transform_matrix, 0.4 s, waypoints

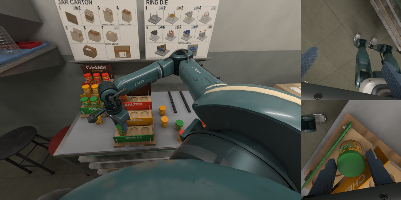R 387 -141 133, -1 0 -100, 98 19 -1, 51. L 296 294 394, 0 0 -100, 0 -100 0, 110. Base. Head -43 42. Camera 90 -57 555, 54 -51 -68, -69 -73 0
right matrix: -0.195 0.981 -0.006 0.387 0.981 0.195 -0.004 -0.141 -0.003 -0.007 -1.000 0.133; gripper: 0.051
left matrix: 1.000 0.001 0.000 0.296 0.001 -1.000 0.000 0.294 0.000 0.000 -1.000 0.394; gripper: 0.110
base: 0.000 0.000 0.000
head: -0.758 0.741

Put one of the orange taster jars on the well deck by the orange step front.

right matrix: -0.052 0.999 -0.005 0.401 0.999 0.052 -0.003 -0.141 -0.003 -0.005 -1.000 0.163
